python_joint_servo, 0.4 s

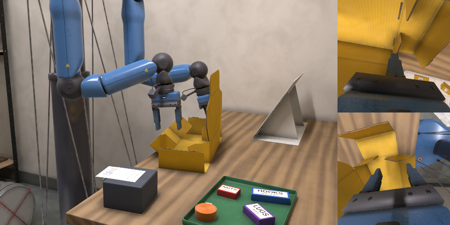R joints -29 -7 118 -2 -105 -69, 365 -65 124, 11 2 -99, -98 -14 -11, 68. L joints -7 -7 109 -4 -87 15, 450 185 87, 28 4 -96, -14 99 0, 0. Torso joints 770. Base. Camera 851 -1165 454, -39 89 -23, 91 41 1
right.servo_j([-0.512, -0.129, 2.057, -0.038, -1.825, -1.208])
right.gripper.move(0.068)
left.servo_j([-0.124, -0.118, 1.903, -0.071, -1.514, 0.257])
left.gripper.move(0.000)
torso.move(0.770)
base.move(0.000, 0.000, 0.000)

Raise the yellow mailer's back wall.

right.servo_j([-0.452, -0.080, 1.928, -0.009, -1.830, -1.260])
left.servo_j([-0.121, -0.116, 1.882, -0.070, -1.497, 0.256])
base.move(0.000, 0.000, 0.001)
